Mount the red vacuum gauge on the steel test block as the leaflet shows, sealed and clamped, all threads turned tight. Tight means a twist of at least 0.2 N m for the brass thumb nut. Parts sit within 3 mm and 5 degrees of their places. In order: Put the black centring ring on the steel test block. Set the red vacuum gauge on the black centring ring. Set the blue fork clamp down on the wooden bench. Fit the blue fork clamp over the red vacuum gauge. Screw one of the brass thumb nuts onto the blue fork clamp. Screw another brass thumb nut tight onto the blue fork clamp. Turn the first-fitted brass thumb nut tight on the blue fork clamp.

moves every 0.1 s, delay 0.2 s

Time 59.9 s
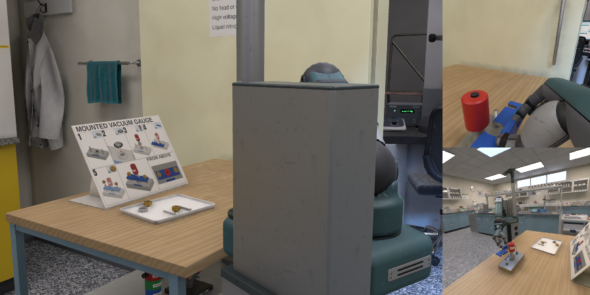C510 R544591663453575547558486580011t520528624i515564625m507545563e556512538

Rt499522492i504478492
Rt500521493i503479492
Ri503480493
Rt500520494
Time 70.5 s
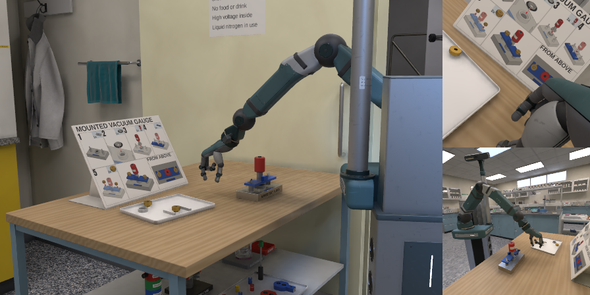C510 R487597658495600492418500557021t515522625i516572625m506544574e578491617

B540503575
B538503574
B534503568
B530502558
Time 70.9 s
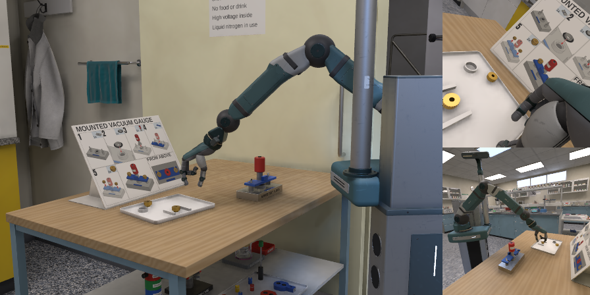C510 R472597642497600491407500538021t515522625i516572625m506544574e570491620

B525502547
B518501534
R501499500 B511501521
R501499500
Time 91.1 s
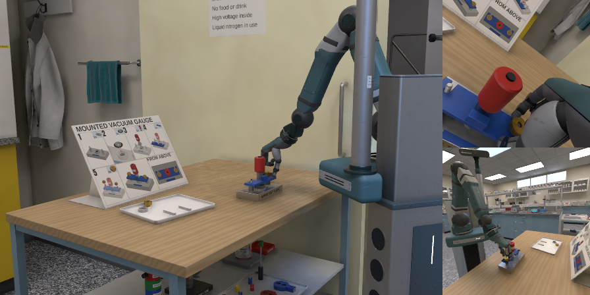C510 R542597681493600495431499572019t517527624i516577627m507543574e602469638

R476500509500497500500i500498500
R473500493501494500500
R482499480501493501500t504503500i500501501
R493500473500494501500t512508500
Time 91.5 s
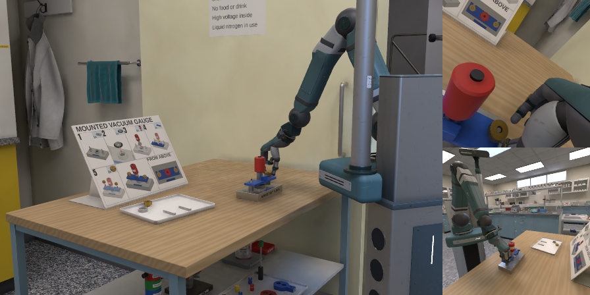C510 R540598689494600494434501575018t511522625i515567625m507543574e600470642

R509500479500498500500t512513499
R525500491500502500500t504505499
R527500508500506500500t499500500
R520501521500508500500
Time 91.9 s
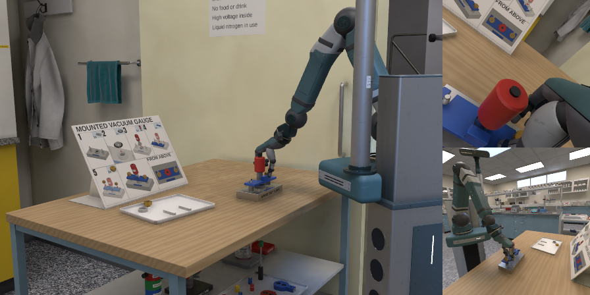C510 R538597680494600494429500570016t516525624i515568626m507543574e600469639

R507502526499506499500i499490498
R491500524i500490498
R477500509500498500500i500498499
R474500493500494500500i500501500
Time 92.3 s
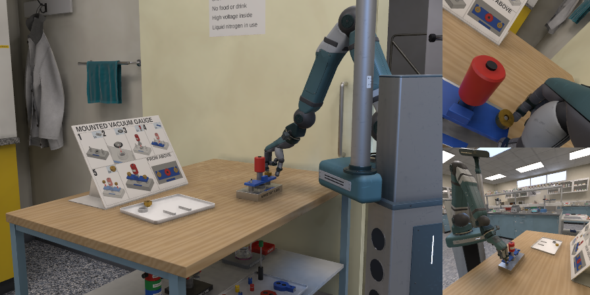C510 R545598686493600494435500576016t515526624i515569626m507543574e602469640

R482499479501493501500
R493500473501494501500t512507500
R509500479500498501500t513512499
R525500491500502500500t504506499
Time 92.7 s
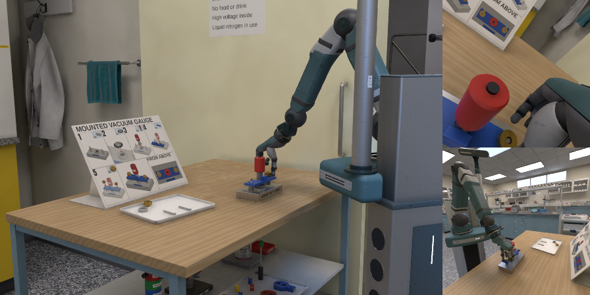C510 R537598685494600494430500572025t506516624i515568625m507543574e598470641

R527500508500506500500t499501500
R519501519499508500500t498499501
R505501515499504499500i499490499
R490500505500499500500t499499500i500490499
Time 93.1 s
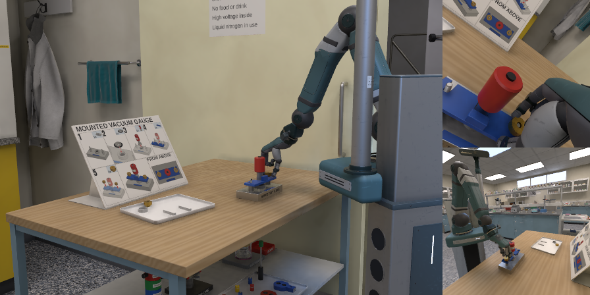C510 R542597681493600495431499572018t517527624i516577626m507543574e602469638

R486500499500497500500
R493501498
R499499500i500501500
hold
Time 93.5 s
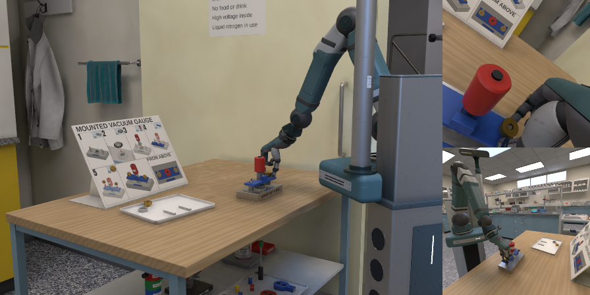C510 R541598684493600494432500573015t515525624i515567625m507543574e601470640

R500498500t500497500i500504500
R500492500
R501484500t500498500
R500482500
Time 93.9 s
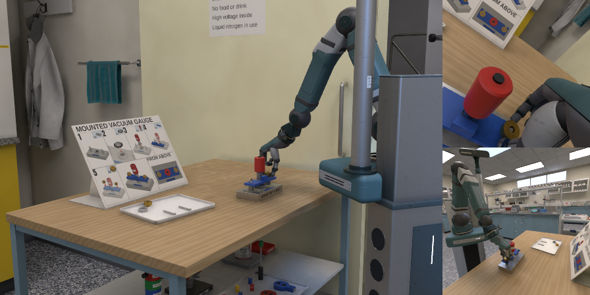C510 R541597684493600494432500573016t515525624i515568625m507543574e601469640

R500484500
R500491500
hold
R500500500
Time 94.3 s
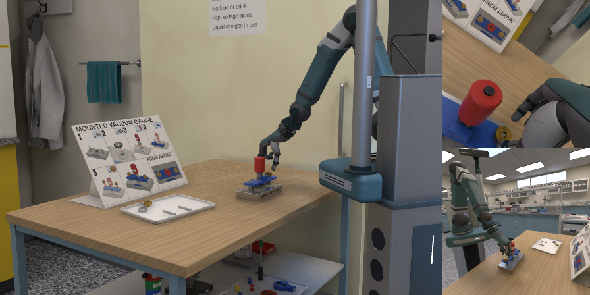C510 R541591684493600494432500573019t515523624i515571625m507543574e605467636

hold
R498499501500499500500t500499500i500501500
R486496506501497499500
R472493512502495499500
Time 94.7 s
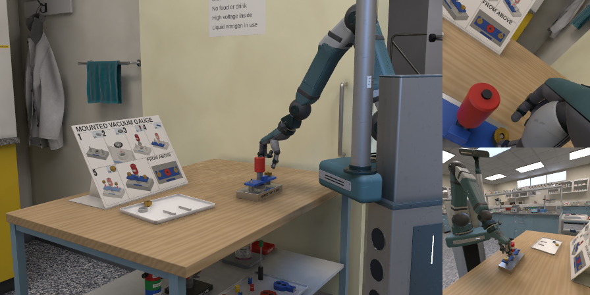C510 R541590684493600494432500573019t515523624i515571625m507543574e606467635

R459490518503493499500
R452489520503492498500
R448488520504491498500
R447488518504490498500
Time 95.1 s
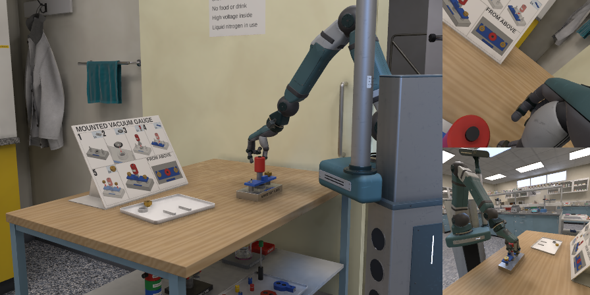C510 R528587690496600496426499568020t515522624i515571625m507543574e602469638

R445491510505489499500
R444495501505487499500
R446500487506484498500
R450505475506483498500
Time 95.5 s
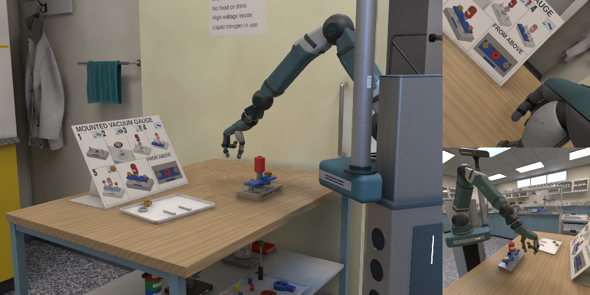C510 R506583696499600502417498556020t515522624i515572625m507543574e591474643

R455509465506483499500
R459511460506483499500
R460513457506482499500
R461513456506483499500
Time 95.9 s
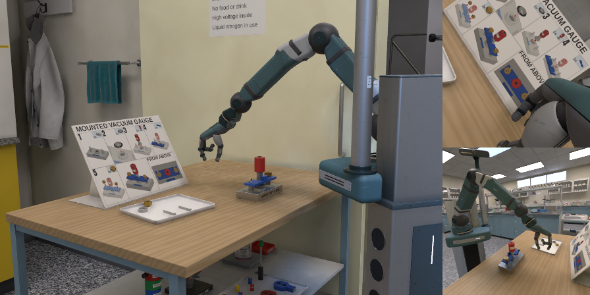C510 R486585687501600510406498534020t515522624i515572625m507543574e579481643

R461513456506483500500
R461513456506484500500
R462513457506484500500
R462512457506484500500
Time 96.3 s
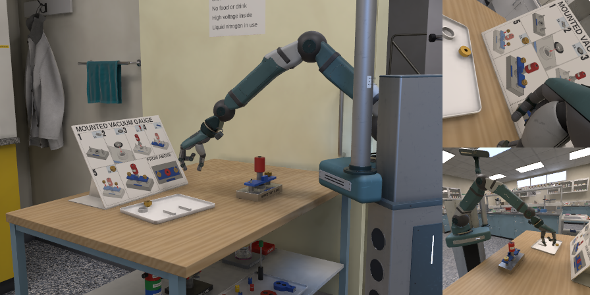C510 R470591670499598519400497509020t515522624i515572625m507543574e569488639

R462512457506485500500
R462513457506485500500
R462513457506485500500
R463512459506486501500
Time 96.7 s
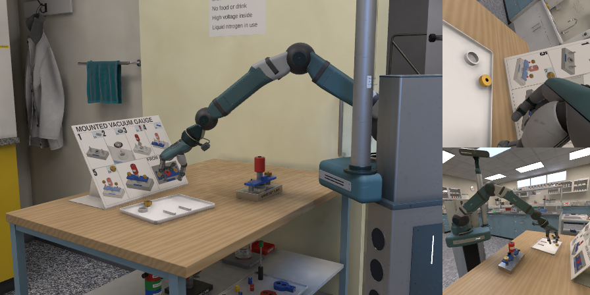C510 R454596654495596526401499487020t515522624i515572625m507543574e559497633

R470510466505489501500
R478508474503492501500
R488503485502495501500
R496501494
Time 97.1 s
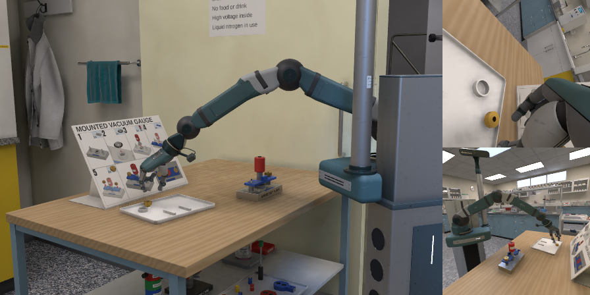C510 R440600639490594532405501469020t515522624i515572625m507543574e550509627

hold
hold
R500509500499501500500
R500519501
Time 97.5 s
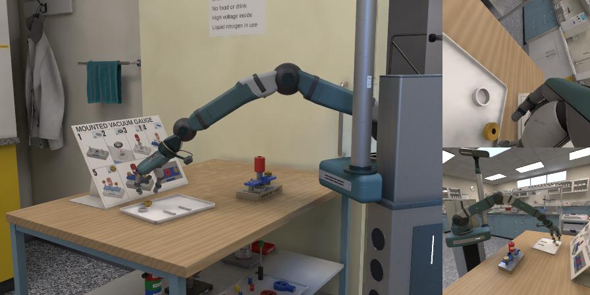C510 R437601637488594533406500466020t515522624i515572625m507543574e549512626

R500522501
R500518500
R500510500
hold
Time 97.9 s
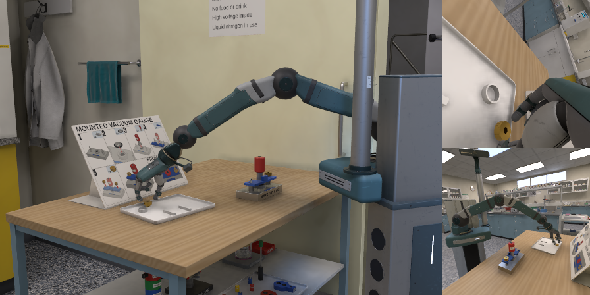C510 R437608637489594532406500467020t515522624i515572625m507543574e547515626

hold
Rt500505500i500495500
hold
Ri500495500
Rt500504500i500495500
